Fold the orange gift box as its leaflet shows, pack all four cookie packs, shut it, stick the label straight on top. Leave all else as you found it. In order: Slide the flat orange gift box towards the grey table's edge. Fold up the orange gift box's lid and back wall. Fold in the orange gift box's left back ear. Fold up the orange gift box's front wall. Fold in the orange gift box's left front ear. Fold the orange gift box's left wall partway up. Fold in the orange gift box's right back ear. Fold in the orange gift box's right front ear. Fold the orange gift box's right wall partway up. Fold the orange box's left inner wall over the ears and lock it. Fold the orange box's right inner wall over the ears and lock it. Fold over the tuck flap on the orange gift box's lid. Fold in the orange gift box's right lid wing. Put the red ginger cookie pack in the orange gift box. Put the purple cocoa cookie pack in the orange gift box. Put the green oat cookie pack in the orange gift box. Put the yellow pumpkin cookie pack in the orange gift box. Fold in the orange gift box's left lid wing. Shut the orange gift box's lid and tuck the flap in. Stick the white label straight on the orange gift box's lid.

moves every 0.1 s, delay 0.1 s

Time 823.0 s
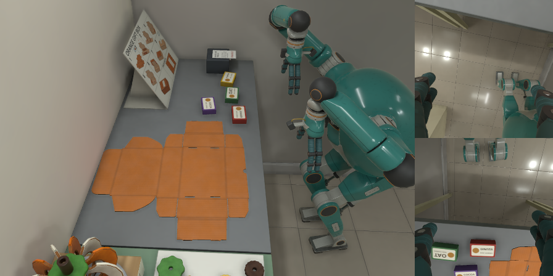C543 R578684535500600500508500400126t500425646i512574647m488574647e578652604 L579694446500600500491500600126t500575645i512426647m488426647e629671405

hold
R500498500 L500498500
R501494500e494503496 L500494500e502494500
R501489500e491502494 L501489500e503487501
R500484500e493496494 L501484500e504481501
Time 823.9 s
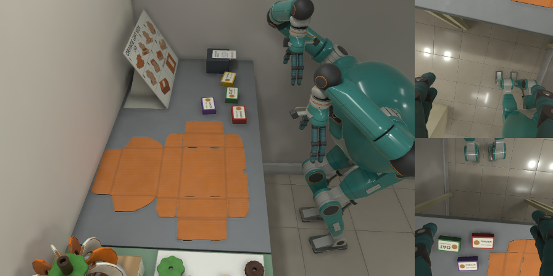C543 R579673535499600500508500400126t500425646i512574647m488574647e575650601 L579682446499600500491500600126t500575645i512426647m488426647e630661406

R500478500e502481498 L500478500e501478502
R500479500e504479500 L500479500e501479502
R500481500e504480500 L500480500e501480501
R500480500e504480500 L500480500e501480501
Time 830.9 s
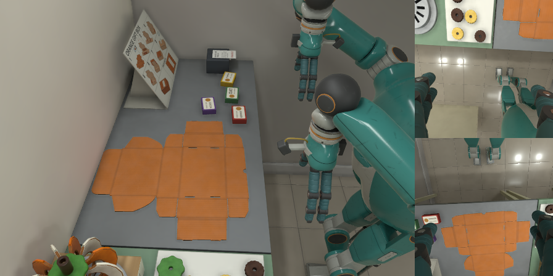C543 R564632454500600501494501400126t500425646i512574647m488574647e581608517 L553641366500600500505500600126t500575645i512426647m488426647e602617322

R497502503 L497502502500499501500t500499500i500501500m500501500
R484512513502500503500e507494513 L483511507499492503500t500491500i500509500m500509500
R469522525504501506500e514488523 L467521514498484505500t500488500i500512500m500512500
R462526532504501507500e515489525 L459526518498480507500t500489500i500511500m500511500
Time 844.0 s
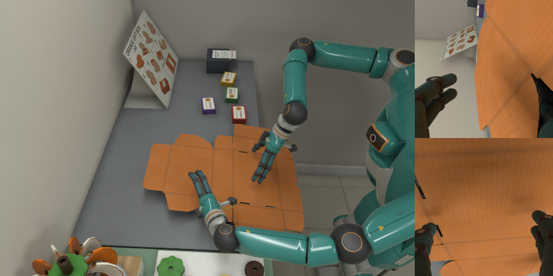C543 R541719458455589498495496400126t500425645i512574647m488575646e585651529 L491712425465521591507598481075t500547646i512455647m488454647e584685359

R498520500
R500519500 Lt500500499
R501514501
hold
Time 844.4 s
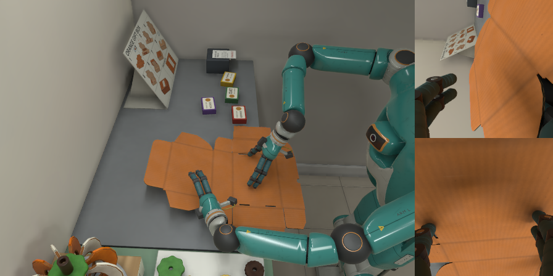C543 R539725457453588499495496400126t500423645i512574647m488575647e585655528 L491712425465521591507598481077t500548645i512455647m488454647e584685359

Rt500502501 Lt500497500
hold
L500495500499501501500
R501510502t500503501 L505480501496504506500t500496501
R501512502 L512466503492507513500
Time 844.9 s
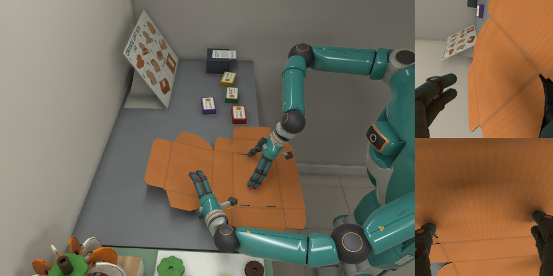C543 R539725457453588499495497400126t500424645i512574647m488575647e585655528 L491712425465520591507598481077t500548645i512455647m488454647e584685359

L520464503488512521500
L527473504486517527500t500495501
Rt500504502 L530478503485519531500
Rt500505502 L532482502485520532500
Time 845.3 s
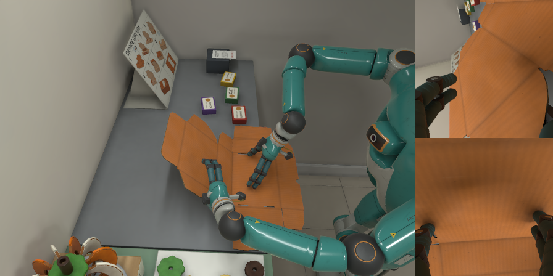C543 R539725457452588500494497400126t500423644i512575646m488575647e585655527 L500700426474526593475591468076t500547645i512455647m488454647e586680348

Rt500506503 L534486500487520532500
Rt500507503i500498501 L535489498488522532500
L535494497488522532500
Rt500508503 L535497496490523532500t500496500
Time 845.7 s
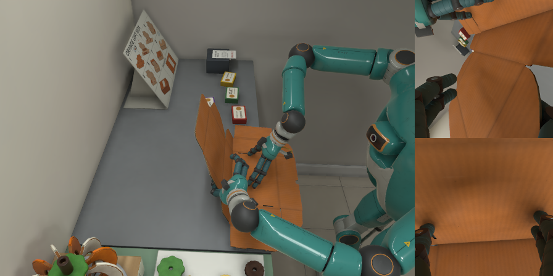C543 R539724458452588499494496400126t500422644i512576646m488575647e585655528 L515695425487534593428561467075t500547646i512455647m488454647e590677339

Ri500497501 L535501495491524532500
Rt500508503i500496501 L535506494492524531500
Rt500509503 L540511493493520526500
Rt500509504i500496502 L543513493495515519500
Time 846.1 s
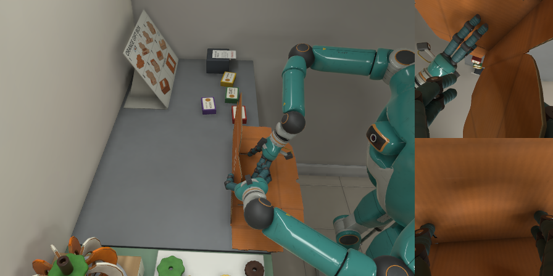C543 R539725458452588500495497400126t500423645i512576646m488575647e585655528 L530695422500543590402518491073t500545646i512455647m488454647e595677333

Rt500510504i500495502 L528509496498509510500t500498499
Ri500494503 L509503499t500499499
L500500500
Rt500510504i500493503
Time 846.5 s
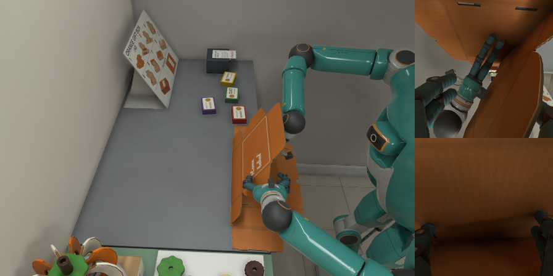C543 R539725458452588500495497400126t500423645i512576645m488575647e584655527 L542699420505547588400500505074t500546645i512455647m488454647e601679327

Rt500511504 L495502500
Ri500492503 L480511502499498495500
L465523505498497490500
L462532505496494487500t500499501
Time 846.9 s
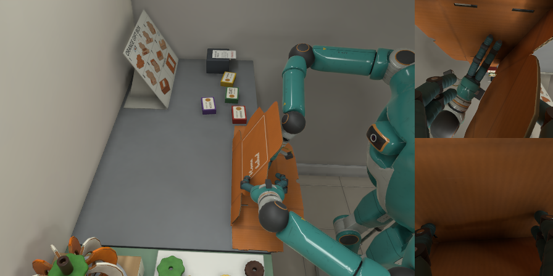C543 R539725458452588500495497400126t500423645i512576646m488575647e584655527 L539700420505547588400502504074t500546645i512455647m488454647e599679329

Rt500512504i500491503 L467535500494492485500t500500501
L472529486492490484500
Ri500490504 L476520473492490484500
Rt500513504 L485508467493492488500
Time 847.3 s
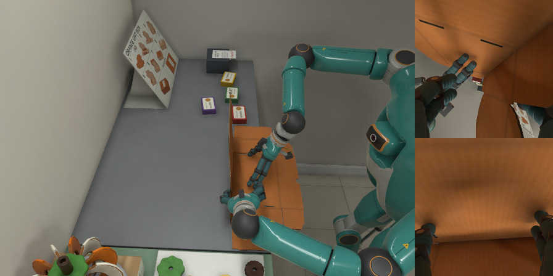C543 R539725458452588500495497400126t500423645i512576646m488575647e584655527 L525713419507552585403524493075t500546646i512455647m488454647e590680341

Ri500489504 L497499470494494493500
Ri500488504 L511489486493497497500
L521483504492499499500
Rt500514505i500487504 L521482520493500501500
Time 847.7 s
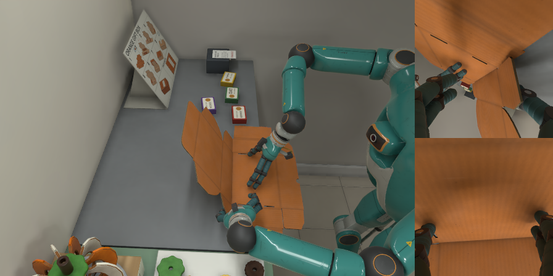C543 R539725458452588500495497400126t500423645i512576646m488575647e584655528 L524714408506560580408534482075t500546646i512455647m488454647e591676337

L515486529493500501500
Rt500515505 L507493535493501500500
Ri500487505 L500499535494501500500t500499499
Ri500486505 L498502523496500500500
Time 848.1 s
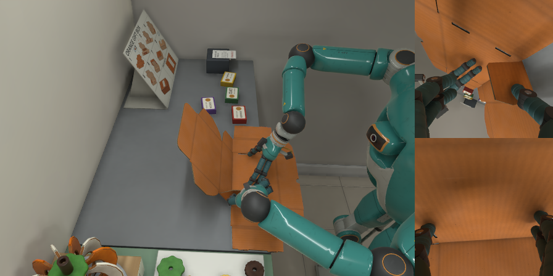C543 R539725458452588500495497400126t500423645i512576646m488575647e585655528 L531708418505568573408531478075t500547646i512455647m488454647e590670336

Rt500516505 L498502508
hold
Ri500485505
hold
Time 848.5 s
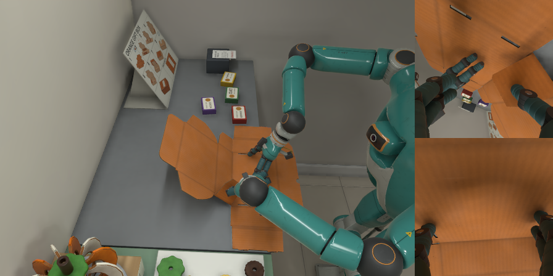C543 R539725458452588500495497400126t500424645i512576646m488575647e585655528 L530708424505571570408530476074t500546645i512455647m488454647e587669340

Rt500516506i500484505
L498501500t500500501
Rt500517506 L498502500
Ri500483505 L498502501
hold
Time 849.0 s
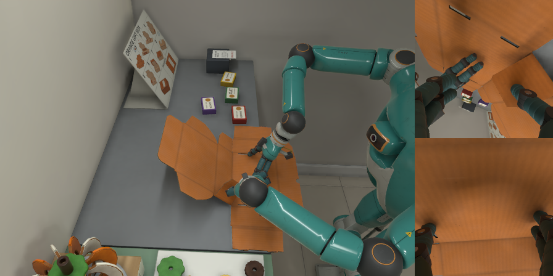C543 R539725458452588500495497400126t500424645i512575646m488575647e585655528 L530709424505571570408530476075t500546646i512455647m488454647e587669340

hold
Rt500518505i500483505
R499511501499500492500 L504498493498503502500
R495510502499501479500 L514493481495507506500
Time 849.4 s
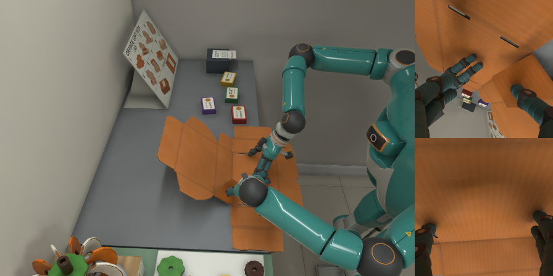C543 R539725458453588500495497400126t500424645i512575646m488575647e585655528 L530709424505571570407529477075t500546646i512455647m488454647e587669340

R493510502499501469500 L521492476492513510500
R492510501499501466500i500484505 L523496480488518514500
R495510500499500473500 L527501489485519517500
R498509500499500487500t500514504 L532506496483516517500
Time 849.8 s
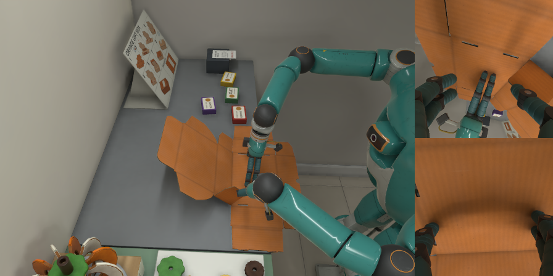C543 R537725459494600501492500400126t500427646i512572647m488575647e582655520 L539706415505581558401510494075t500546646i512455647m488454647e591664332

Rt500513504 L540511504481510517500
R501509500i500487504m500499500 L549513512480503517500
Rt500512503i500488504 L552515516480499518500
R501509500499500499500t500511503i500489504 L549516515480497519500
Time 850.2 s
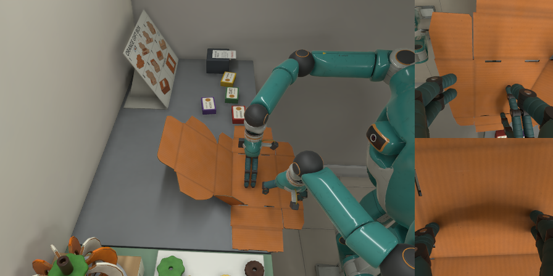C543 R537725459499600500492500400126t500428646i512571648m488574646e582656517 L558711417487594532401484506075t500546646i512455647m488454647e593657329

Rt500510503 L540521511483495522500
Ri500490503 L527530507486494525500
Rt500509503i500491503 L512530506491494521500
L494517505496496512500
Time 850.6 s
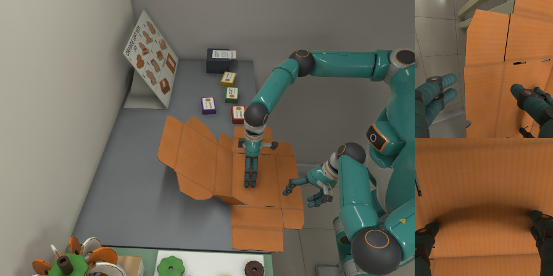C543 R537725458500600500492500400126t500428646i512571648m488574646e582656517 L572722421454588507412453507075t500546646i512455647m488454647e585663341

Rt500508503i500492502 L483502502498499505500
Ri500493502 L481489501
Rt500507503 L482479501501501499500
Ri500494502 L481473501503502497500i500501500
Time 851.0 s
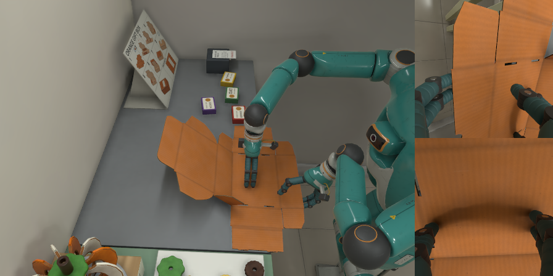C543 R537725458500600500492500400126t500427646i512571648m488574646e582656517 L567721421447585504415447507077t500546646i512452647m488452647e583667346

Rt500506502i500495502 L475473501505503494500m500504500
L469476502507504491500i500506500m500507499
Rt500505501i500496501 L464482503509504489500i500507500m500508499
Rt500504501i500497501 L461489503510504487500i500508501m500509500
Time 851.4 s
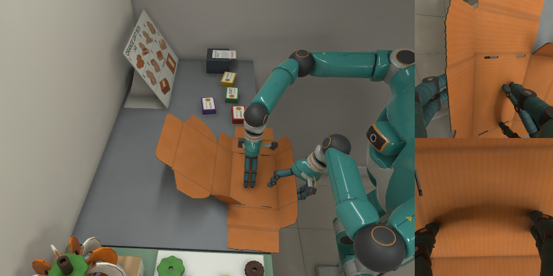C543 R537725458499600500491500400126t500428647i512571648m488574646e581656516 L557711422458590513410456507079t500546646i512450646m488449646e585658341

Rt500503501 L459498502510503487500i500508500m500510500
Ri500498501 L459507502509502487500i500508501
Rt500502501 L469510501506502491500i500508500m500508500e497505506
L483507500503501496500
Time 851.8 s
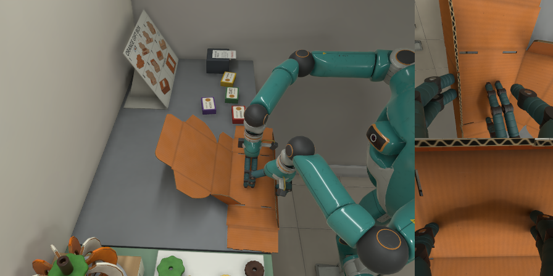C543 R537725458499600500492500400126t500427646i512571648m488574646e581656516 L542711423477594526404475507074t500546646i512454646m488456646e586658339

Rt500502501i500499500
Lm500502501
Ri500500499 Lm500501501
R502510501 L506500493504502504500i500507501m500500501
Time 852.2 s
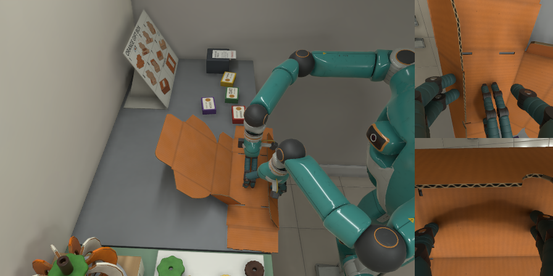C543 R537725458499600500492500400126t500427646i512572647m488574646e582656516 L540712423479594527403476507073t500546646i512454646m488458646e585658340

R502512501i500501500 L522497481511506510500
R503513501 L526499467515508511500m500498500
Ri500501500 L515503455514506509500i500504500m500497500
Ri500502500 L498504458513505505500i500502500m500497500
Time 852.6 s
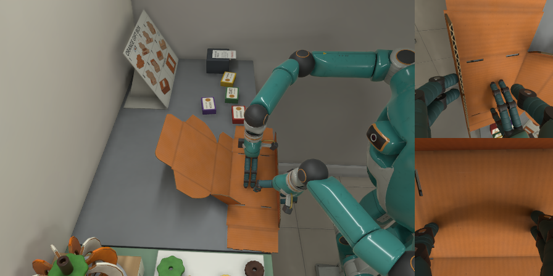C543 R537725458499600501492500400126t500427646i512572647m488574646e582656516 L548711414471586543407464510071t500546646i512458647m488458647e597659326

L484499471515507503500
R502513501499499499500m500501501 L476493491514506502500i500500499m500498500
Ri500502500 L475491510i500500499e489505508
Ri500502499 L481492525i500498499
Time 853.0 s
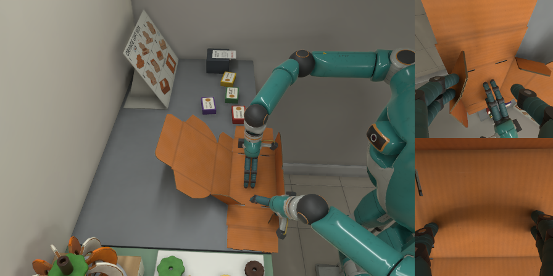C543 R537725458499600500492500400126t500427646i512573647m488574647e582656516 L542710405472575561410458510074t500546646i512459647m488451647e609659315

Rt500503502 L490494533i500496500m500504500
Ri500503499 L496497528m500506499
Rm500500499 L499500514
Rt500503501 Lm500503499
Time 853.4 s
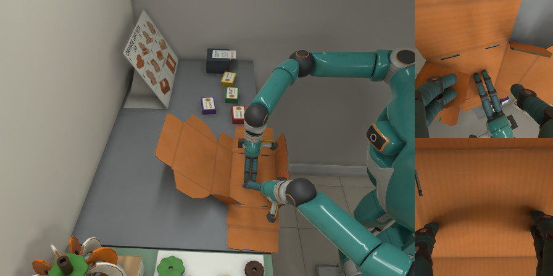C543 R537725458499600501492501400126t500427647i512573647m488574647e582656516 L539708416472575561410458511074t500546646i512455647m488455646e601661322

Ri500503499 Lm500501500
Rt500502500
Rt500501500m500499499 L498500499
Ri500504498 L496499485500505504500m500499501
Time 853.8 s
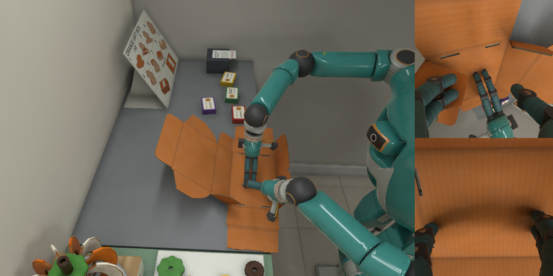C543 R537725458499600501492501400126t500427646i512573647m488575646e582656516 L539708416472574561410458510073t500546646i512455647m488457646e600661322

L493497467498511509500
Rm500499500 L500498461496520516500m500498501
L509500468495529524500m500499500
Rm500499501 L515503472494533528500e530515482
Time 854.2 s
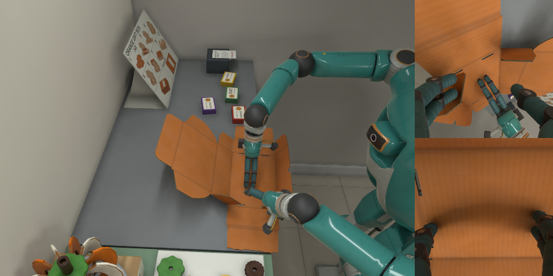C543 R537726458499600501492501400126t500426646i512574646m488574645e582656516 L539707404474572564423444531074t500546646i512455647m488455647e607660317

L518504471494535528500e531521484
L520506468494535528500e531522487
Rt500502501m500499501 L519507467494535529500e530515488
L519512467494534528500e526511490
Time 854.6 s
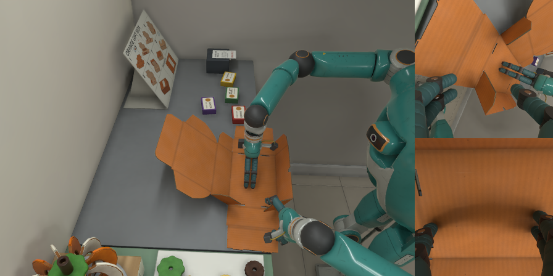C543 R537726458499600501492501400126t500426646i512575646m488574646e581656516 L548708391480568571476427564074t500546646i512455647m488455647e620666310

Rt500503501m500499501 L517518466494531526500
Rm500499501 L511526473495523519500
Ri500502500 L503535486497512510500
Rt500503502 L499530504499504503500
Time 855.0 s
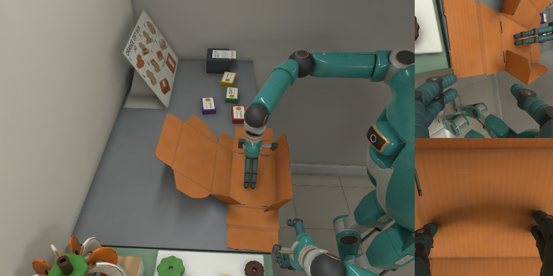C543 R537726458499600501492501400126t500426645i512575646m488574646e581656516 L554717378487568572527432568074t500546646i512455647m488455647e630671306

Ri500501500m500499501 L499513519
L499493523
L498477516
L493466511500501500500
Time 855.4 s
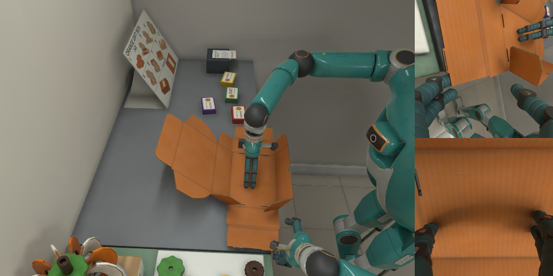C543 R537725458499600501492501400126t500426646i512575647m488574647e581656516 L554720385487568572528433568075t500546646i512454647m488455647e628676308

Ri500501499 L487462512
L487459518
L494456526
Rt500502501 L501458535i500502500
